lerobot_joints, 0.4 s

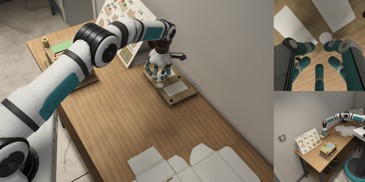R joints -43 70 49 0 61 -158, 584 489 84, -1 0 -100, -94 -35 1, 38, tips 0 -27 147, 26 -9 147, 16 22 147, -16 22 146, -26 -8 146. Torso joints 802. Base. Camera 318 -326 984, 13 62 -77, 99 -16 4
{"j1.pos": -42.9, "j2.pos": 70.1, "j3.pos": 49.4, "j4.pos": 0.4, "j5.pos": 61.0, "j6.pos": -157.9, "grip.pos": 24, "thumb_x.pos": 0.0, "thumb_y.pos": -27.3, "thumb_z.pos": 146.5, "index_x.pos": 26.0, "index_y.pos": -8.6, "index_z.pos": 147.1, "middle_x.pos": 16.1, "middle_y.pos": 21.8, "middle_z.pos": 146.6, "ring_x.pos": -15.8, "ring_y.pos": 21.9, "ring_z.pos": 146.5, "little_x.pos": -25.6, "little_y.pos": -8.1, "little_z.pos": 146.4, "t1.pos": 802.3, "forward.pos": 0.0, "left.pos": 0.0, "turn_left.pos": 0.0}

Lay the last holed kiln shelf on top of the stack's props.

{"j1.pos": -39.7, "j2.pos": 75.7, "j3.pos": 41.0, "j4.pos": 0.3, "j5.pos": 63.4, "j6.pos": -161.3, "grip.pos": 24, "thumb_x.pos": 0.0, "thumb_y.pos": -27.5, "thumb_z.pos": 145.8, "index_x.pos": 25.8, "index_y.pos": -8.6, "index_z.pos": 147.1, "middle_x.pos": 16.2, "middle_y.pos": 22.1, "middle_z.pos": 146.0, "ring_x.pos": -15.8, "ring_y.pos": 21.8, "ring_z.pos": 146.5, "little_x.pos": -25.5, "little_y.pos": -8.0, "little_z.pos": 146.4, "t1.pos": 802.4, "forward.pos": -0.1, "left.pos": 0.2, "turn_left.pos": 0.0}
